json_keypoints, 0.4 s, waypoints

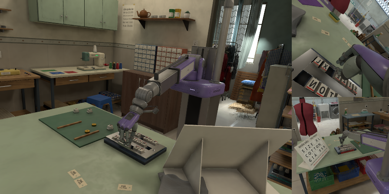R 812 227 65, 0 0 -100, 99 17 0, 11, tips 14 33 121, 22 58 121, 6 61 123, -8 29 66, -17 31 58. Base. Camera 1357 857 518, -68 -68 -27, -72 69 8
{"arm": {"points": [811.7, 226.9, 185.3, 797.0, 224.3, 65.2, 827.2, 229.5, 65.3], "thumb": [14.4, 33.5, 121.3], "index": [22.3, 57.7, 121.5], "middle": [6.2, 60.6, 122.6], "ring": [-8.0, 28.8, 66.4], "little": [-17.4, 31.0, 57.8]}, "base": [0.0, 0.0, 0.000]}

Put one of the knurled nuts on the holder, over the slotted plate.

{"arm": {"points": [812.4, 227.9, 197.9, 784.9, 223.0, 77.8, 840.6, 232.7, 78.0], "thumb": [14.4, 22.3, 121.3], "index": [23.7, 74.1, 122.9], "middle": [6.2, 72.3, 122.6], "ring": [-8.4, 31.5, 77.1], "little": [-17.9, 32.1, 68.8]}}
